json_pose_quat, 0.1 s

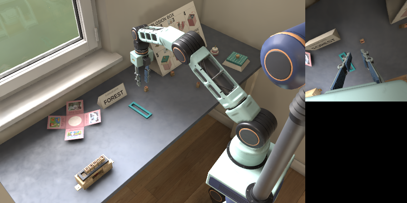R 653 -134 115, 0 0 -100, -27 -96 0, 36. Base. Camera -90 722 1108, 44 -55 -71, -78 -62 0
{"arm": {"position": [0.653, -0.134, 0.115], "rotation": [0.000, 0.991, -0.134, -0.002], "gripper": 0.036}, "base": [0.000, 0.000, 0.000]}

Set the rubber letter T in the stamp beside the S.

{"arm": {"position": [0.663, -0.171, 0.093], "rotation": [0.003, 0.997, -0.082, 0.001]}}
